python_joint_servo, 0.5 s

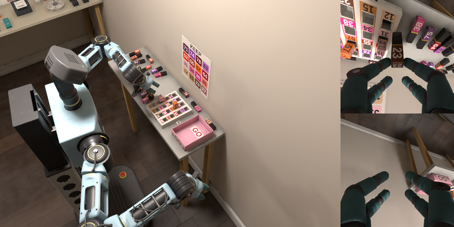R joints 88 114 -76 122 107 -74 -110, 374 -433 186, 41 22 -88, -48 88 0, 27, tips 19 -22 131, 19 21 131, -19 21 131, -19 -21 131. L joints 82 48 -80 133 58 -107 15, 434 178 137, 47 25 -85, -46 89 1, 18, tips 19 17 131, 19 -17 131, -19 -16 131, -19 16 131. Torso joints 587. Base. Camera 123 -836 1228, 23 58 -78, 91 -42 -4
right.servo_j([1.542, 1.998, -1.326, 2.134, 1.864, -1.289, -1.927])
right.gripper.move(0.027)
right.move_thumb(0.019, -0.022, 0.131)
right.move_index(0.019, 0.021, 0.131)
right.move_middle(-0.019, 0.021, 0.131)
right.move_ring(-0.019, -0.021, 0.131)
left.servo_j([1.431, 0.842, -1.401, 2.325, 1.011, -1.871, 0.260])
left.gripper.move(0.018)
left.move_thumb(0.019, 0.017, 0.131)
left.move_index(0.019, -0.017, 0.131)
left.move_middle(-0.019, -0.016, 0.131)
left.move_ring(-0.019, 0.016, 0.131)
torso.move(0.587)
base.move(0.000, 0.000, 0.000)

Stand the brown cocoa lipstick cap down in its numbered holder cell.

right.servo_j([1.547, 1.995, -1.313, 2.132, 1.870, -1.304, -1.923])
left.servo_j([1.478, 0.561, -1.439, 2.179, 1.024, -1.757, 0.093])
left.gripper.move(0.015)
left.move_thumb(0.019, 0.015, 0.131)
left.move_index(0.019, -0.015, 0.130)
left.move_middle(-0.019, -0.017, 0.131)
left.move_ring(-0.019, 0.017, 0.131)
torso.move(0.582)
